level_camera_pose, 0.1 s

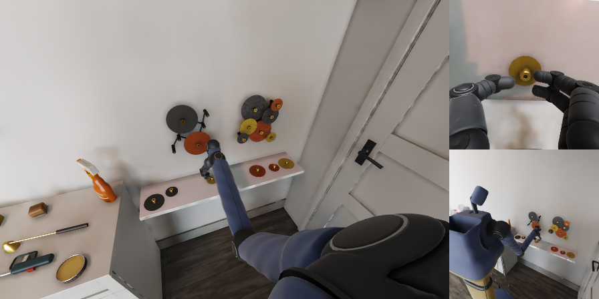R -82 841 793, -6 100 7, -94 -3 -33, 31, tips 0 -27 159, 15 26 160, -15 26 160. Base. Head -30 38. Camera 885, 0 62 79, 100 0 0
R480710448494600507406497467031t500500500i500500500m500500500 B500500500 E500500

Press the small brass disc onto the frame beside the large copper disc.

R479714449494600507406497467031
